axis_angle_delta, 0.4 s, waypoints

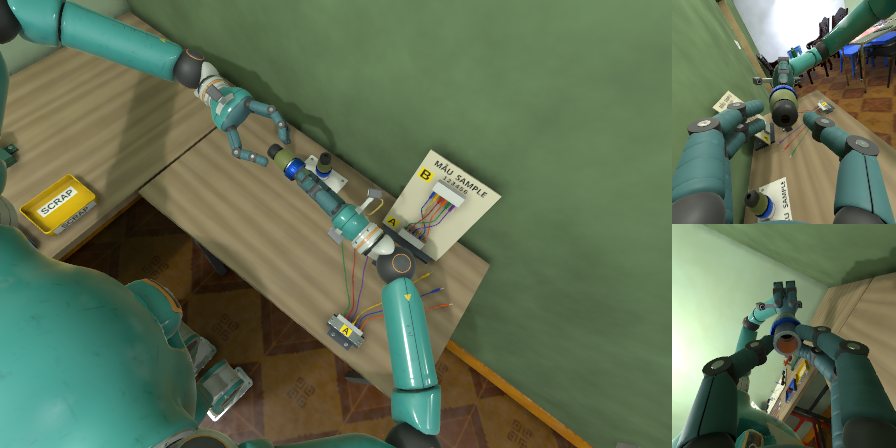R 495 -27 247, 3 99 10, 44 7 -89, 19, tips 0 -17 145, 12 20 146, -12 19 146. L 499 65 251, -4 -99 -10, -88 8 -47, 42, tips 0 30 145, 12 -30 147, -12 -29 146. Camera 235 -237 794, 38 18 -91, 65 -75 12

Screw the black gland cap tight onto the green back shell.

right position: 0.0 0.0 0.1; rotation: -0.01 0.99 0.15 0.2; gripper: 0.4; thumb: 0.0 2.8 -1.4; index: 0.0 -2.5 -1.1; middle: 0.0 -2.2 -0.9
left position: -0.3 -0.1 0.0; rotation: -0.32 -0.09 0.94 1.6; gripper: 3.3; thumb: 0.0 -0.5 0.0; index: 0.0 0.5 0.0; middle: 0.0 0.4 0.0
